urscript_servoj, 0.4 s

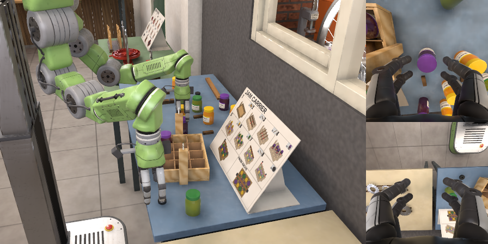R joints 60 -12 82 45 116 153 -34, 296 -569 240, 0 0 -100, 0 100 0, 66, tips 18 -41 147, 18 41 147, -18 41 147, -18 -41 147. L joints -15 16 13 77 129 136 45, 529 74 96, 0 0 -100, 16 99 0, 63, tips 18 40 147, 18 -40 146, -18 -40 146, -18 39 146. Torso joints 800. Base. Camera 209 -1306 841, 20 85 -48, 97 -23 -1
servoj([1.0483, -0.2064, 1.4229, 0.7876, 2.0213, 2.6717, -0.6006]) # right
rq_move(121) # right
set_thumb([0.018, -0.041, 0.147]) # right
set_index([0.018, 0.041, 0.147]) # right
set_middle([-0.018, 0.041, 0.147]) # right
set_ring([-0.018, -0.041, 0.147]) # right
servoj([-0.2686, 0.2865, 0.2230, 1.3511, 2.2522, 2.3676, 0.7871]) # left
rq_move(127) # left
set_thumb([0.018, 0.040, 0.147]) # left
set_index([0.018, -0.040, 0.146]) # left
set_middle([-0.018, -0.040, 0.146]) # left
set_ring([-0.018, 0.039, 0.146]) # left
set_torso([0.800])
set_base([0.000, 0.000, 0.0000])

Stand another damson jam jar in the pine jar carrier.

rq_move(122) # right
servoj([-0.2682, 0.2972, 0.1765, 1.3328, 2.3195, 2.2674, 0.8552]) # left
rq_move(192) # left
set_thumb([0.018, 0.024, 0.147]) # left
set_index([0.018, -0.025, 0.147]) # left
set_middle([-0.018, -0.026, 0.146]) # left
set_ring([-0.018, 0.026, 0.146]) # left
set_base([0.000, 0.000, -0.0002])
